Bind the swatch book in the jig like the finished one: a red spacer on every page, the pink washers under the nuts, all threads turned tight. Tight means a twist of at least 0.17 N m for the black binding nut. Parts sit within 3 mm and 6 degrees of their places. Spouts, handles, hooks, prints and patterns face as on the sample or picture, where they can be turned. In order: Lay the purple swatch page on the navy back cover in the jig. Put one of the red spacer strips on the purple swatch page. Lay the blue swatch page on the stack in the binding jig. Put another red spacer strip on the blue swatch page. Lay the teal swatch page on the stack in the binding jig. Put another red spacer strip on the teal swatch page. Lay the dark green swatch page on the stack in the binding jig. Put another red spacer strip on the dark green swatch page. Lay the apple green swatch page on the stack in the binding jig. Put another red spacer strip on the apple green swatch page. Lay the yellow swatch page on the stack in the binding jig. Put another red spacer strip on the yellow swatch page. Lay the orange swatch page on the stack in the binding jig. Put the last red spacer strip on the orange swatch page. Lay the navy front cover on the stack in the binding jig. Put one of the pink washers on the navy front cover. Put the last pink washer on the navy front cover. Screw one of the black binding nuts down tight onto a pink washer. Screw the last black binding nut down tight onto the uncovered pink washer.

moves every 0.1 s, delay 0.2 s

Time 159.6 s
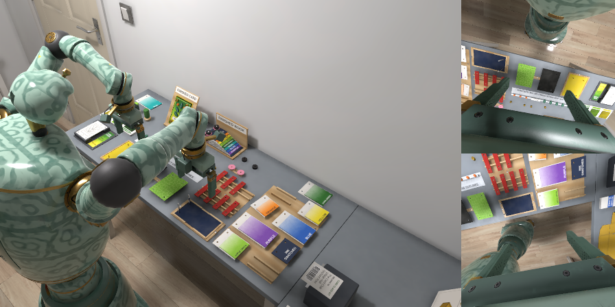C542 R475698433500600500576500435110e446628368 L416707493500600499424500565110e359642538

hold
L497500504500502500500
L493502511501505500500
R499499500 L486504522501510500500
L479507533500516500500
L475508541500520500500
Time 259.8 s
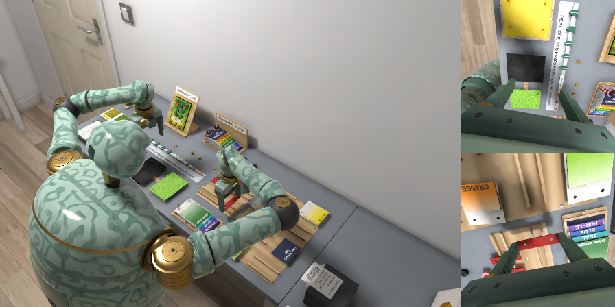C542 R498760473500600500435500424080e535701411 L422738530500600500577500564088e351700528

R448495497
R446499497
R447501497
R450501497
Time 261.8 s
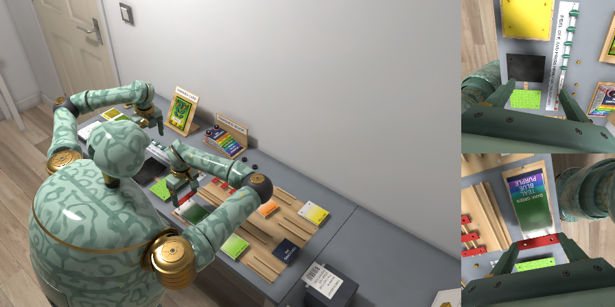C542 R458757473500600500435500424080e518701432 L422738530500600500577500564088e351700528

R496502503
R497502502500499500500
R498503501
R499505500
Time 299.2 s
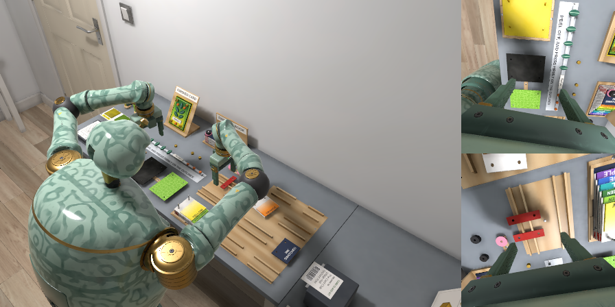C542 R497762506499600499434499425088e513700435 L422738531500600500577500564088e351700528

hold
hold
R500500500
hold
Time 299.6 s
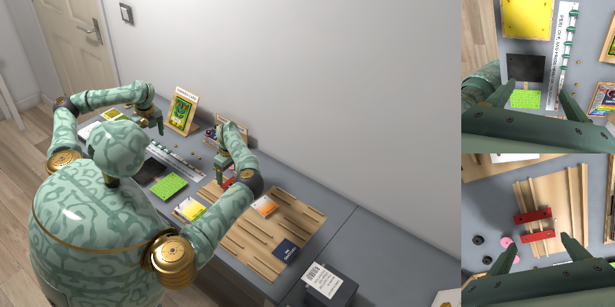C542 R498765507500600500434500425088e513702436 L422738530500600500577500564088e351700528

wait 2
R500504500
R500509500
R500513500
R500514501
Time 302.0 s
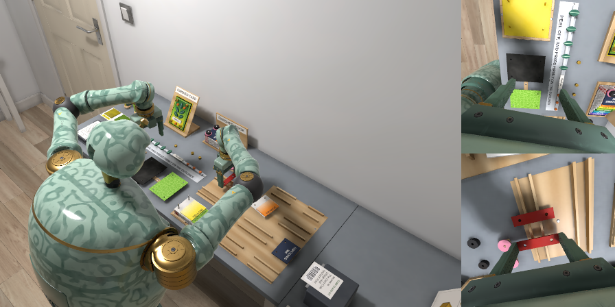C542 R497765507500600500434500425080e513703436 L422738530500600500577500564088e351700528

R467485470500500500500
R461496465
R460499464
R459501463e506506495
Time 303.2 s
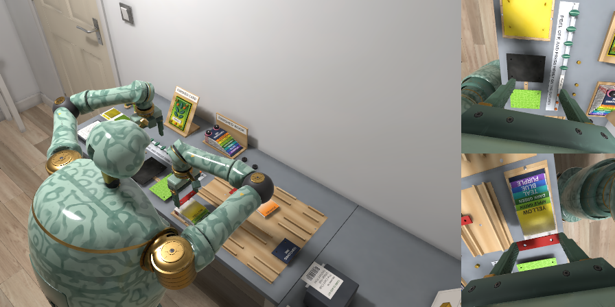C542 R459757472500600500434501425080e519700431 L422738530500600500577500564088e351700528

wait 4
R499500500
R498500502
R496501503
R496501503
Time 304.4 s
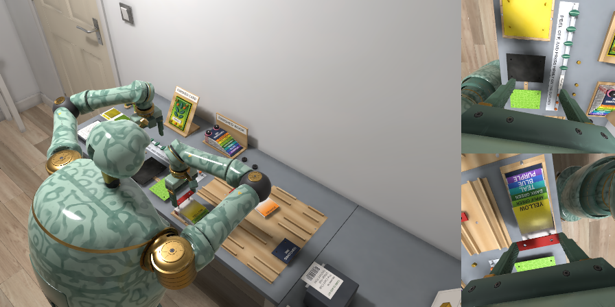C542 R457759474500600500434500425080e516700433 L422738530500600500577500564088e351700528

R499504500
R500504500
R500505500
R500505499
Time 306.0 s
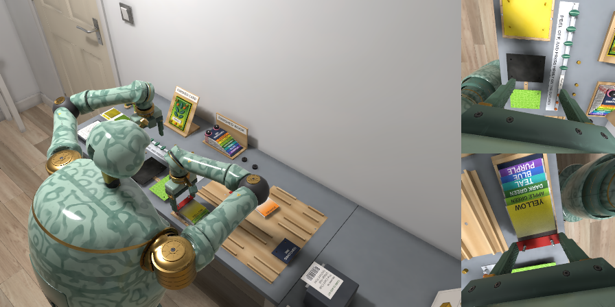C542 R457766474500600500434500425080e516705433 L422738530500600500577500564088e351700528

hold
R500499500
hold
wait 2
R500492499
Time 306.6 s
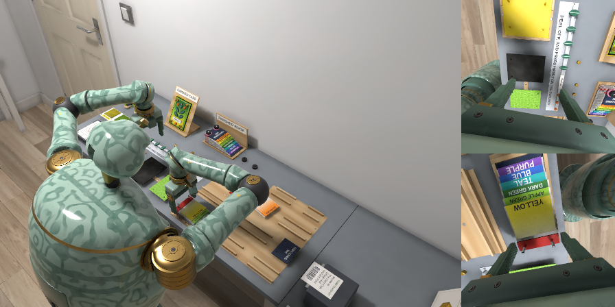C542 R457767474500600500434500425088e516705433 L422738530500600500577500564088e351700528

R501484499
R510478501
R522477502500501500500
R536485503500503500500
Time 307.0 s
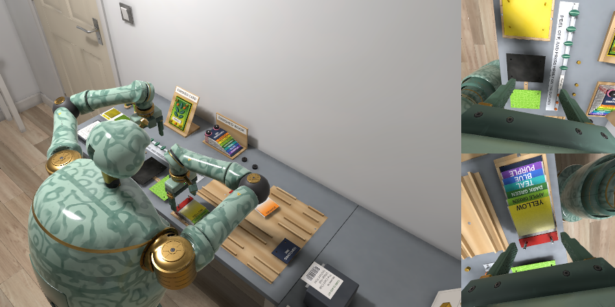C542 R458761474500600500434500424088e517701432 L422738530500600500577500564088e351700528

R546496505500503500500
R550501505500503500500e521502476
R550502505500503500500
R550502505500503500500
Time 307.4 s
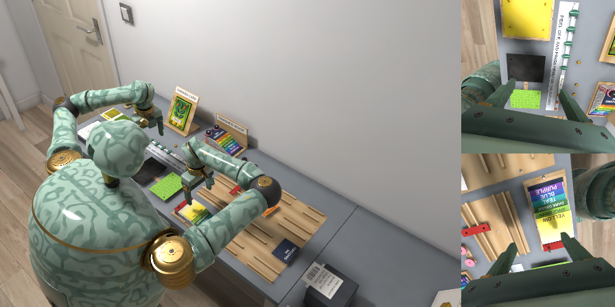C542 R477757476500600500431500427088e526699423 L422738530500600500577500564088e351700528

R550502505500503499500
R551502505500503499500
R551502505500503500500
R550502505500503500500
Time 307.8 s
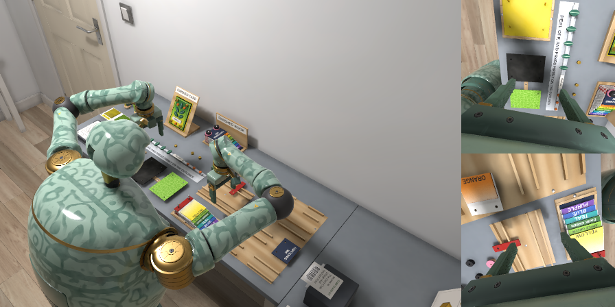C542 R502759479500600500428500431088e532698414 L422738530500600500577500564088e351700528

R549502506500503499500
R547505505500503499500
R541509504
R526513503500501500500
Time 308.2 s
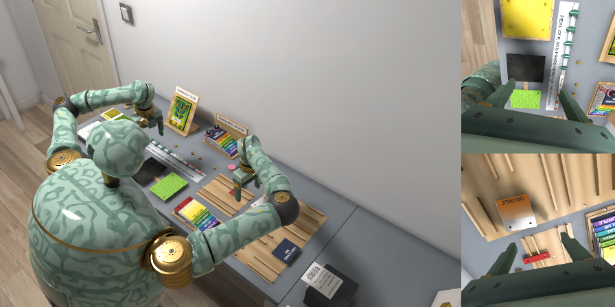C542 R520760481500600500425500434088e534698410 L422738530500600500577500564088e351699528

R510515501
R501510500
hold
hold
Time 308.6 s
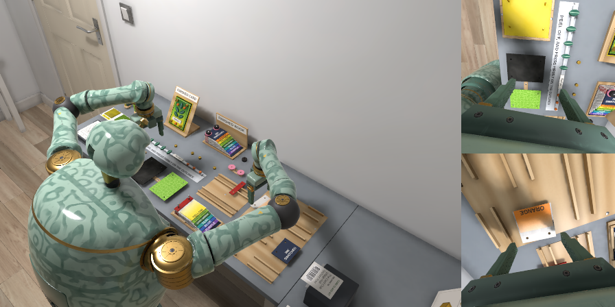C542 R528766482499600500425500434088e535701410 L422738530500600500577500564088e351700528

hold
hold
R499504499
R499508499
R500512499500501500500
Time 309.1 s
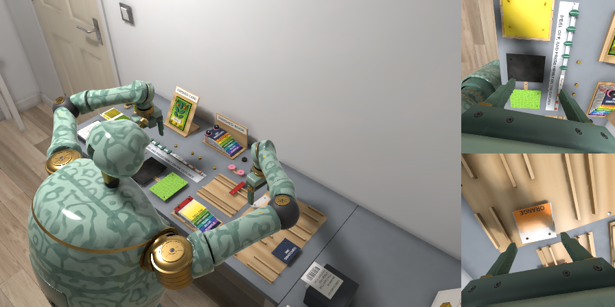C542 R527767482500600500425500434088e535702410 L422738530500600500577500564088e351699528

R500513500
R499511500
R499508499
hold
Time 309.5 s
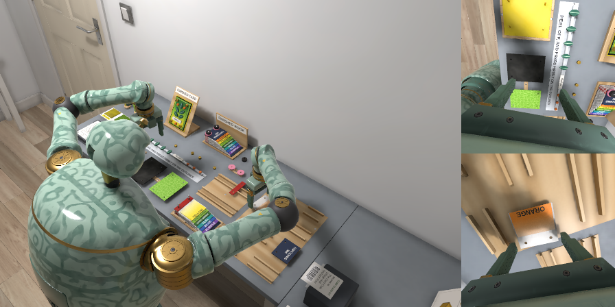C542 R527772482500600500424500435088e534705411 L422738530500600500577500564088e351699528

hold
R500499500500500500488
hold
hold
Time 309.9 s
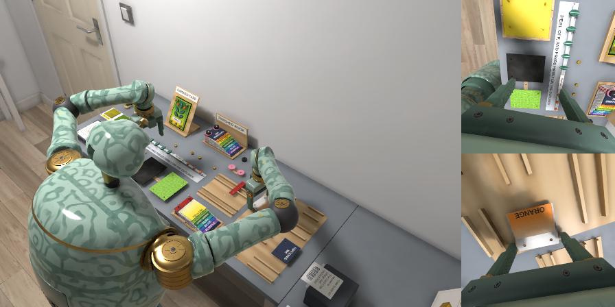C542 R527773482500600500424500435079e534705411 L422738530500600500577500564088e351699528

hold
R500499500500500499495
hold
hold
hold
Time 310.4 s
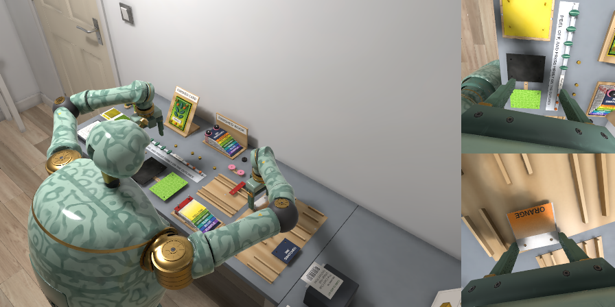C542 R527773482500600500424500435080e534705411 L422738530500600500577500564088e351699528

R500492499
R499483499
R497470499
R492462499
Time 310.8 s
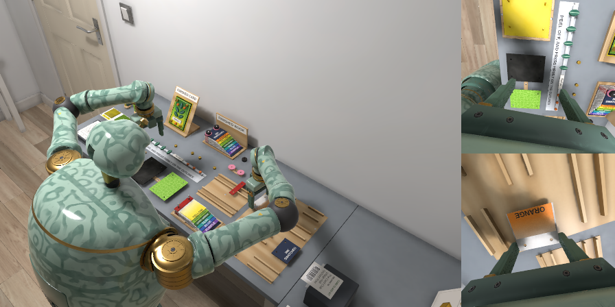C542 R527769482500600500424500435080e534703411 L422738530500600500577500564088e351699528

R477469496500499501500
R461482494500497501500
R453493493500497500500
R450498492500497500500
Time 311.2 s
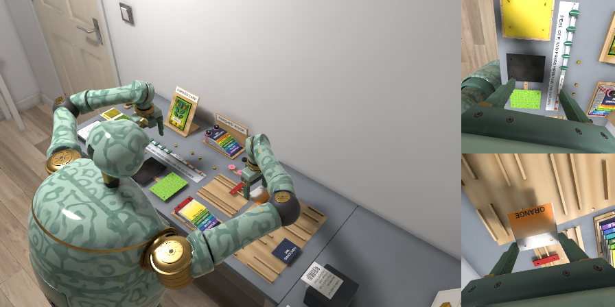C542 R518757481500600500425500433080e534696410 L422738530500600500577500564088e351699528

R449500492500497500500e495504510
R450501493500497500500e493506514
R450501493500497501500
R450501492499497501500
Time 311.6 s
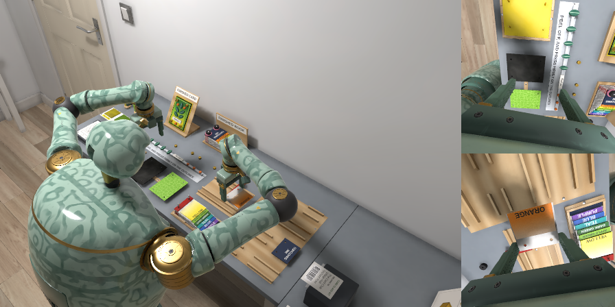C542 R494757477501600501429501430080e532697415 L422738530500600500577500564088e351700528

R450500492500497500500
R450500493500497500500
R452500494500497501500
R455501494500497501500
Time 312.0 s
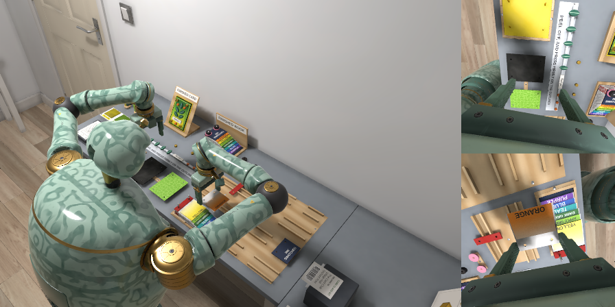C542 R475757475501600500432500427080e526698424 L422738530500600500577500564088e351700528

R466500494
R478500496500498500500
R490500498
R497500499
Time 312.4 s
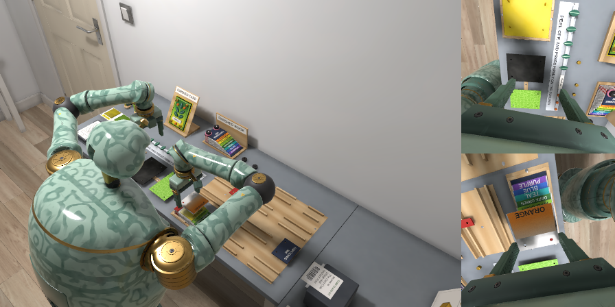C542 R459758472500600500435500424080e519699431 L422738530500600500577500564088e351700528

hold
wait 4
R499499500
R497500502
R496501503
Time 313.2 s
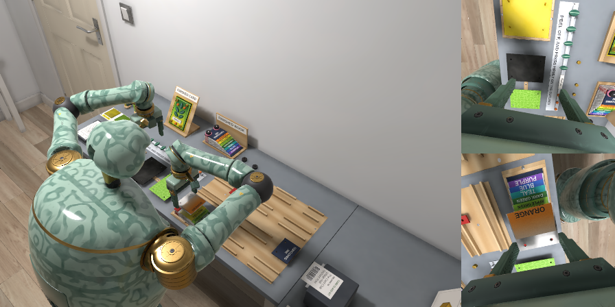C542 R459758472500600500435500424080e518699431 L422738530500600500577500564088e351700528

R496501503500501500500
R496501502
R496502502
R497503502
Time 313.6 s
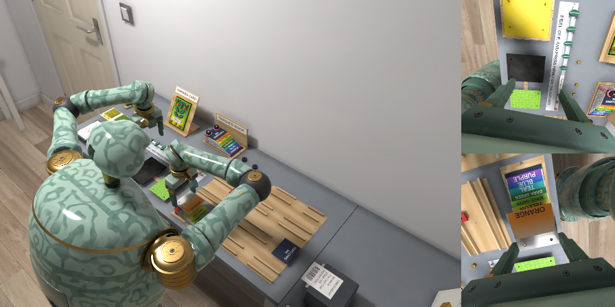C542 R457758474500600500434500425080e517700433 L422738530500600500577500564088e351700528

R499504501
R500504500
R500504499
R500505499
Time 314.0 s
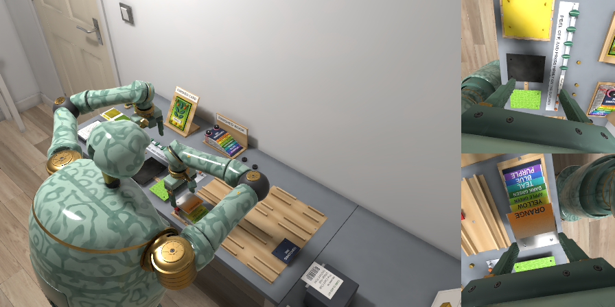C542 R456760474500600500434500425080e516701433 L422738530500600500577500564088e351700528

R500505499
R500505500
R499504500
R499504499
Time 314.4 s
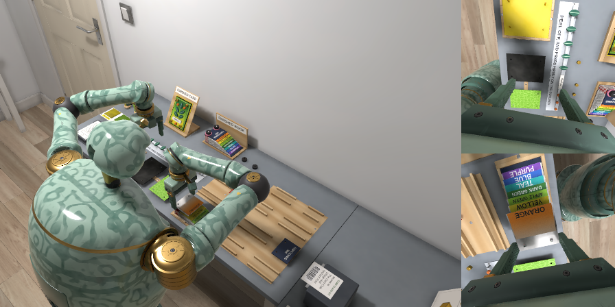C542 R457762474500600500434500425080e516702433 L422738530500600500577500564088e351700528

R500504499
R500503499
R500501500
hold
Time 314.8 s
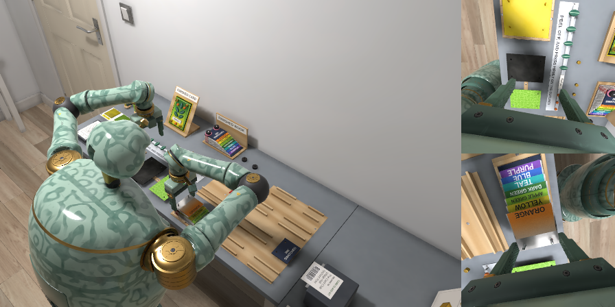C542 R456764474500600500434500425080e516703434 L422738530500600500577500564088e351700528

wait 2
R500502499
R500505499500500500510
R500504499500500500508
hold
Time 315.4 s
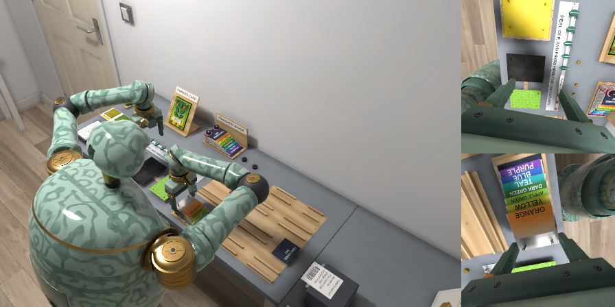C542 R457765474500600500434500425080e516704433 L422738530500600500577500564088e351700528

hold
hold
hold
R500493500
R501485501
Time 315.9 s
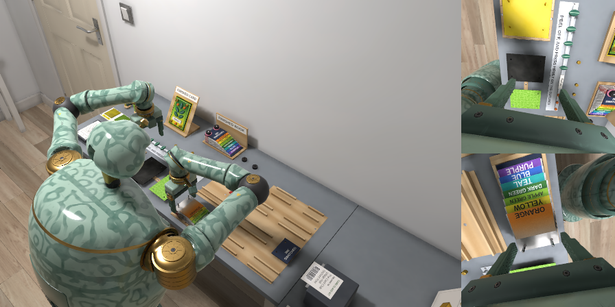C542 R457766474500600500434500425088e516704433 L422738530500600500577500564088e351700528

R507479506
R516477514
R526485522e504491495
R533494528e504498496
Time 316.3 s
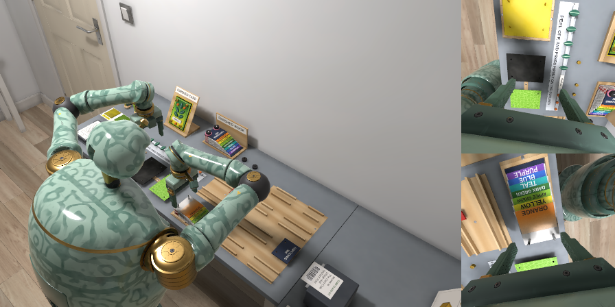C542 R460758477500600500434500425088e517699433 L422738530500600500577500564088e351700528

R537500530
R540501528
R542502524
R544503519
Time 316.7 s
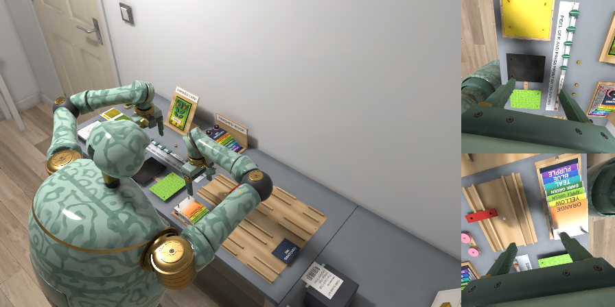C542 R476757490500600499434499425088e518698431 L422738531500600500577500564088e351700528

R546503515
R547504512
R544508509
R538512507
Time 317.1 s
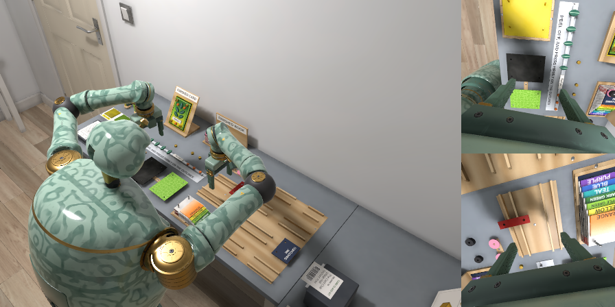C542 R495758497500600500434500425088e521698429 L422738530500600500577500564088e351700528

R523515504500500500500
R509514502
R501509500
hold
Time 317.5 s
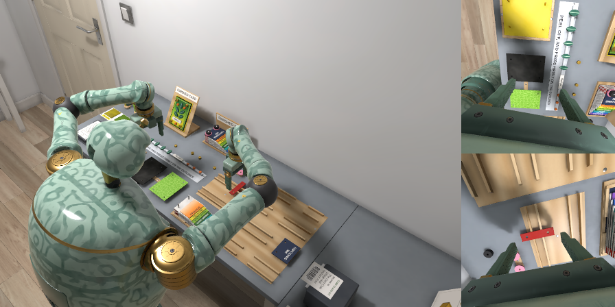C542 R507764499499600500434500425088e521701428 L422738530500600500577500564088e351700528

hold
R500499500
hold
hold
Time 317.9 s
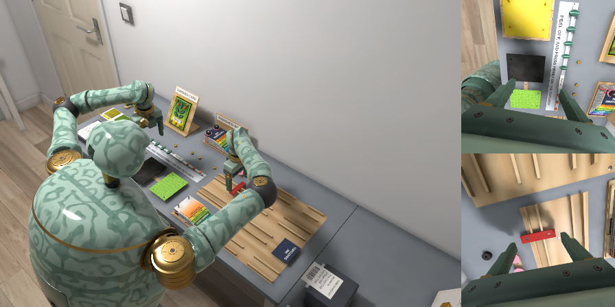C542 R507765499500600500434500425088e521702428 L422738530500600500577500564088e351700528

hold
R499504500
R500509500
R500513500
R500514500
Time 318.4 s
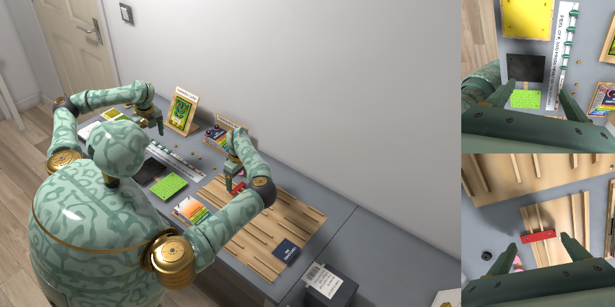C542 R507768499500600500434500425088e521703429 L422738530500600500577500564088e351700528

R500511500
R500508499
hold
hold
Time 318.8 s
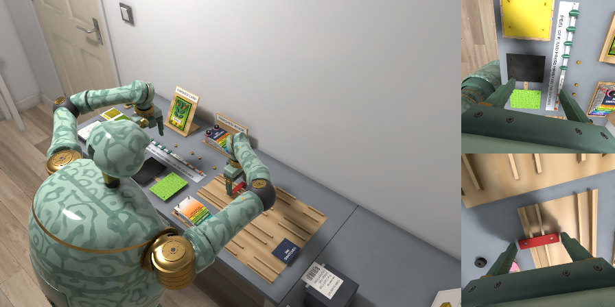C542 R507773499500600500434500425088e521706429 L422738530500600500577500564088e351700528

R499499500
R499500500500500500488
hold
hold
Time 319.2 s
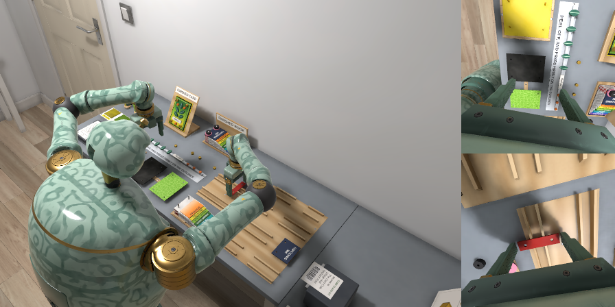C542 R507773499500600500434500425088e521706429 L422738530500600500577500564088e351700528

hold
hold
R500499499500500500495
hold
R500499500
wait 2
R500493499
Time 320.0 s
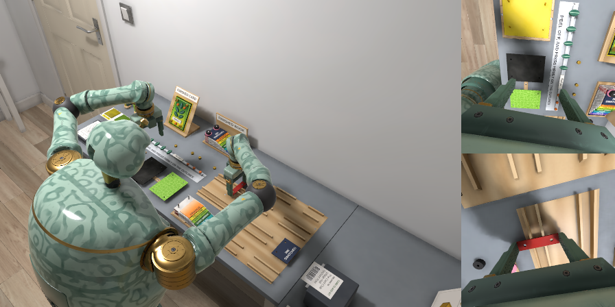C542 R507773499500600500434500425080e521706429 L422738530500600500577500564088e351700528

R500484499
R498471499
R494463497
R482468489
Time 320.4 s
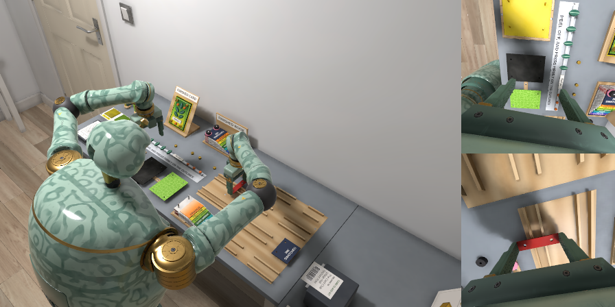C542 R507768499500600500434500425080e521702429 L422738530500600500577500564088e351700528

R469480481e506491492
R462491477500500500500
R458498476
R457501476
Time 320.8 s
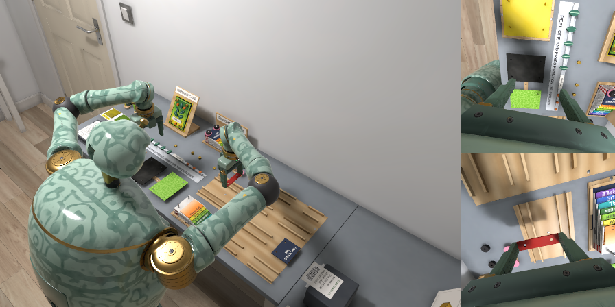C542 R495756493500600501434501425080e523697426 L422738530500600500577500564088e351699528

R457502476
R457501475
R458501475500500500500
R458501477
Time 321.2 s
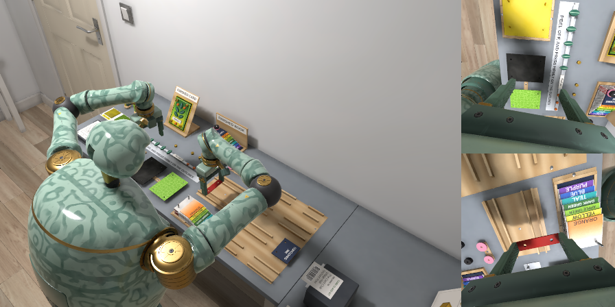C542 R477757482500600500434500425080e523698427 L422738530500600500577500564088e351700528

R461501479
R472500484
R482500489
R491500494
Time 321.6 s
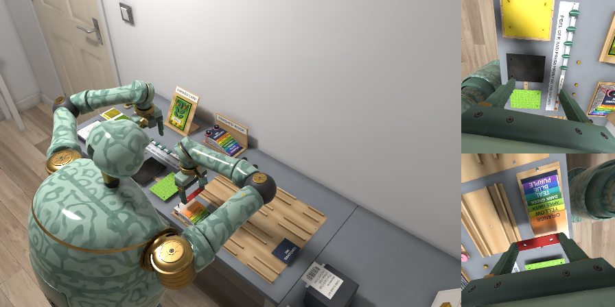C542 R462757474501600500434501425080e519698430 L422738530500600500577500564088e351700528

hold
hold
hold
hold
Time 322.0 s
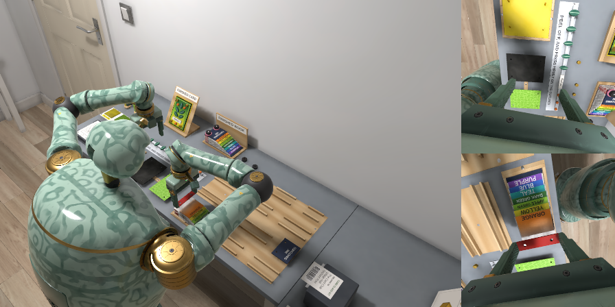C542 R459758472500600500434500425080e518699431 L422738530500600500577500564088e351700528

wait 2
R499500500
R497500502
R496501503
R496501503
R496502502
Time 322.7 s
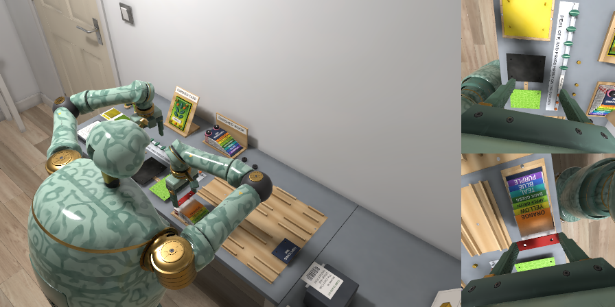C542 R458758473500600500434500425080e517699432 L422738530500600500577500564088e351700528

R496502502
R497502502
R498503501
R499505500
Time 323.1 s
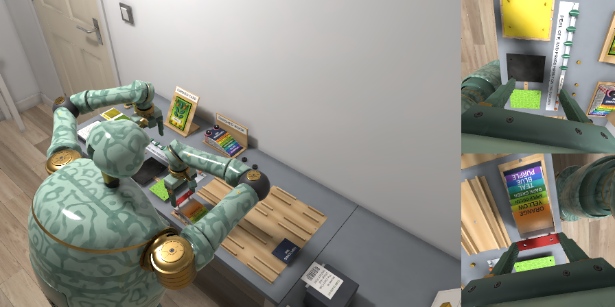C542 R456759474500600500434500425080e516700433 L422738530500600500577500564088e351699528

R500505499
R500505499
R500505499e501507500
R500505500
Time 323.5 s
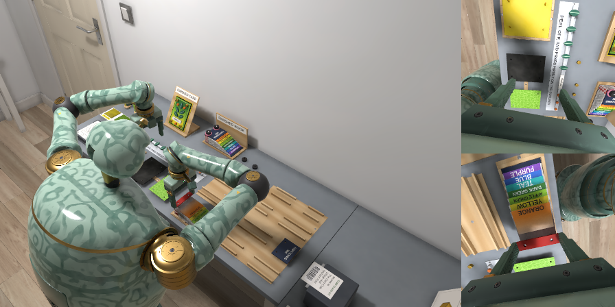C542 R456761474500600500434500425080e516701433 L422738530500600500577500564088e351700528

R500504500
R500504500
R500504499
R500503499
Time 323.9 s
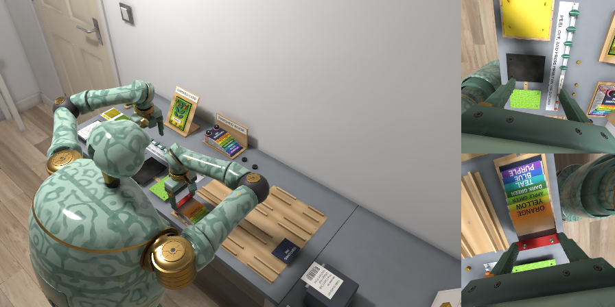C542 R456764474500600500434500425080e516703433 L422738530500600500577500564088e351700528

hold
hold
hold
R499502499
R499504499500499500510
